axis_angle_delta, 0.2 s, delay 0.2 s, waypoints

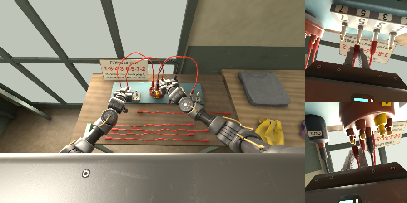R 663 -67 143, 84 33 -42, -37 93 -1, 16. L 615 162 115, 85 -13 -50, 15 99 0, 16. Base. Head 0 60. Camera 117 0 818, 50 0 -87, 0 -100 0

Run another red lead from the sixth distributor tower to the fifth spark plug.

right position: 0.0 0.0 -1.4; gripper: 0.0
left position: 0.0 0.0 -1.3; rotation: 0.09 -0.08 -0.99 0.2; gripper: 0.0
base: 0.0 0.0 0.0
